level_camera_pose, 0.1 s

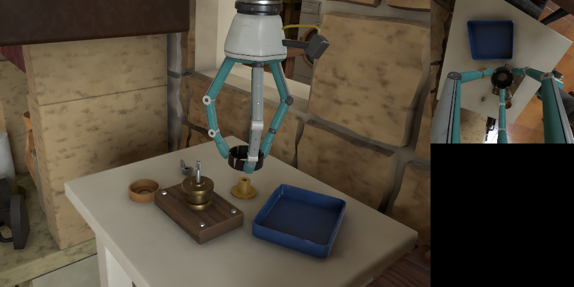R 55 258 530, -1 100 0, -84 -1 -54, 48, tips 0 -30 199, 27 15 199, -26 15 199. Base. Camera 1130, 1 41 91, 100 -4 0
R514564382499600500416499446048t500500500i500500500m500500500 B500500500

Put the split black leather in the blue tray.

R530571380500600500416500446033t500510498i487493496m514492496
